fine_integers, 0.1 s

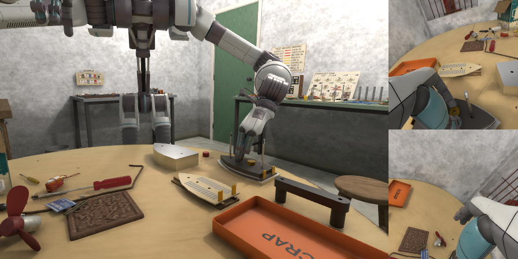R 613 -212 422, 0 0 -100, 100 0 0, 119, tips 21 -14 152, 30 130 154, 6 130 155. L 582 276 53, -17 -20 -96, -79 61 2, 7, tips 21 -38 153, 24 -77 155, 9 -54 81. Base. Camera 1236 -54 291, -95 25 -21, 25 97 0
61275,-21182,42247,22206,22217,-1,11900,2127,-1357,15191,2995,12957,15361,574,13026,15452,58155,27569,5279,12792,-25953,1507,699,2114,-3829,15314,2390,-7728,15496,892,-5408,8065,0,0,0

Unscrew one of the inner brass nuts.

61285,-21167,42261,22198,22204,-17,11900,2125,-1353,15192,2996,12954,15362,572,13023,15453,58009,27518,5273,16318,-24131,2074,0,2224,-4620,15140,2492,-6753,15239,891,-5566,7861,-3,4,3
